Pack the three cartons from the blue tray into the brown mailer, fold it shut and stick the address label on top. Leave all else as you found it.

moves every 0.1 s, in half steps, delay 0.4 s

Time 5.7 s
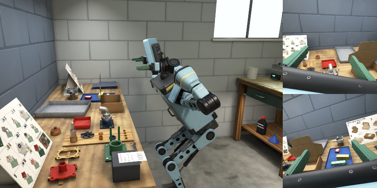C516 R479563768405507471471504596110e535627819 L491555585400507503504520598110e588594534

hold
hold
hold
R487518500500490500497
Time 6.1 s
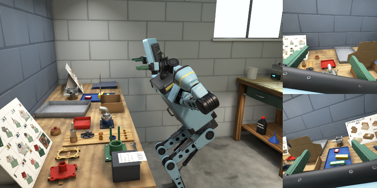C516 R479563769405507471471504596110e534627821 L491555586400507503504520598110e587594536

R473536501502478499492
R458554501504470499500
R449566493504466499494
R443576483504464501500
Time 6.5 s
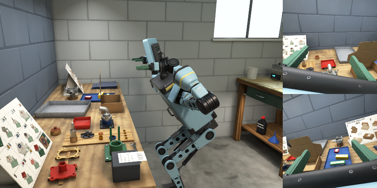C516 R479563769405507470471504595110e534627821 L491555586400507503504520598110e587594536

R440580477506466500495
R438580471507468502500
R438578465507470502494
R439578461507472502500
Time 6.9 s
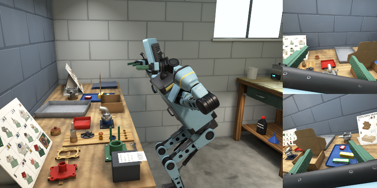C516 R469576768414509449449502586096e537640817 L491555586400507503504520598110e587594536

R438578459507474502494
R438576459509474501500
R440574458511472500495
R442574459515470499500
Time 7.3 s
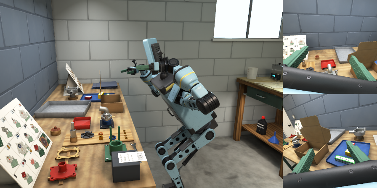C516 R456593761429511430430497571085e538649814 L491555586400507503504520598110e587594536

R446570462518470498497
R455560470520470497500
R464548477522474496500
R471538485522476496500
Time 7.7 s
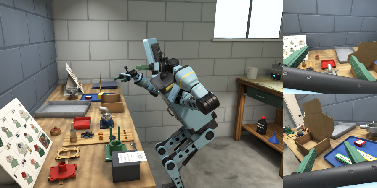C516 R442610751446516418416493554074e533648814 L491555586400507503504520598110e587594536

R478532491524478496500e446474488
R482528492526478495496e439500473
R482524492528478494500
R482520492527478492500
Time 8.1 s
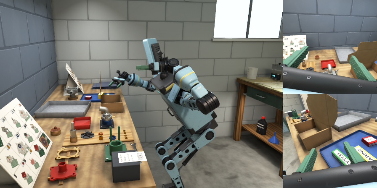C516 R433622745465530411406488533071e521637815 L491555586400507503504520598110e587594536

R482518492529478492500
R482514492529478492497
R482510492529478492500
R482510492529478492500
